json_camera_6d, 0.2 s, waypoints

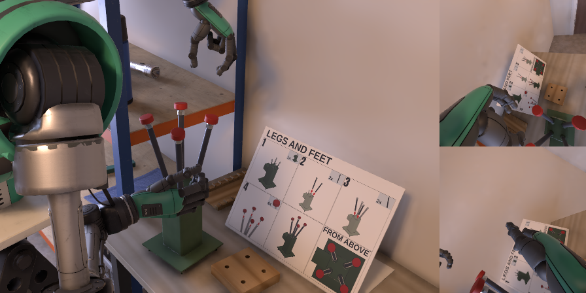R -75 44 1071, 36 -61 71, 93 26 -25, 0, tips 65 96 80, 23 80 105, 5 84 111, -13 78 106, -31 69 91. L -27 -180 1146, -26 85 46, -97 -21 -15, 42, tips 15 -18 124, 24 -76 126, 6 -75 125, -10 -40 65, -21 -38 59. Base. Camera 897, 1 -88 -48
{"right": {"position": [-0.075, 0.044, 1.071], "rotation": [0.028, -0.747, -0.664, 0.934, 0.256, -0.248], "gripper": 0.000, "thumb": [0.065, 0.096, 0.080], "index": [0.023, 0.080, 0.105], "middle": [0.005, 0.084, 0.111], "ring": [-0.013, 0.078, 0.106], "little": [-0.031, 0.069, 0.091]}, "left": {"position": [-0.027, -0.180, 1.146], "rotation": [0.033, 0.480, -0.877, -0.965, -0.213, -0.152], "gripper": 0.042, "thumb": [0.015, -0.018, 0.124], "index": [0.024, -0.076, 0.126], "middle": [0.006, -0.075, 0.125], "ring": [-0.010, -0.040, 0.065], "little": [-0.021, -0.038, 0.059]}, "base": [0.000, 0.000, 0.000]}

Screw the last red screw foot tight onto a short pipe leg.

{"done": true}
